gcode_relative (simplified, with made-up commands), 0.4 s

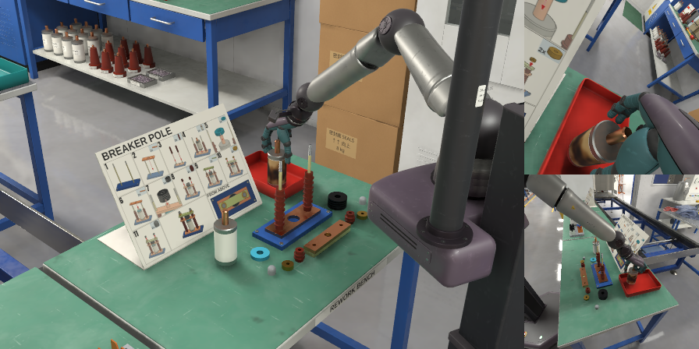R 757 54 914, 0 0 -100, 98 22 0, 73, tips 14 2 125, 24 90 125, 6 90 126, -10 41 61, -22 41 54. Camera -733 795 1756, 80 -37 -48, -42 -91 1

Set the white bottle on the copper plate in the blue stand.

G91 G1 X-9.2 Y8.7 Z24.3 A0.0 B0.0 C0.0 S71.1
M100 (thumb) 0.9 0.9 -0.1
M100 (index) -1.0 -1.1 0.0
M100 (ring) 0.1 0.1 1.0
M100 (little) 0.8 -1.2 3.6
